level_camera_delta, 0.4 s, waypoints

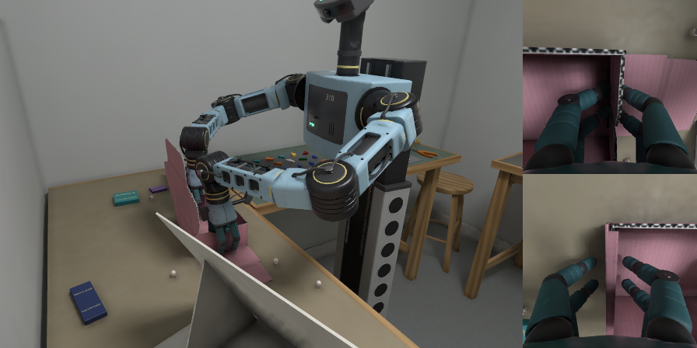R -186 484 936, 0 100 0, 47 0 -88, 33, tips 19 -25 131, 19 25 131, -19 25 131, -19 -25 131. L -87 503 752, 12 99 -3, 46 -8 -88, 0, tips 19 9 131, 19 -5 129, -19 -5 128, -19 8 130. Base. Camera 521, 0 37 93, 100 -1 0

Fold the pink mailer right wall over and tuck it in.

R500470500500500500501t500501499i500500500m500499499r500501500 L500510499502500498500t500490495i500511494m500514494r500483493 B500500500
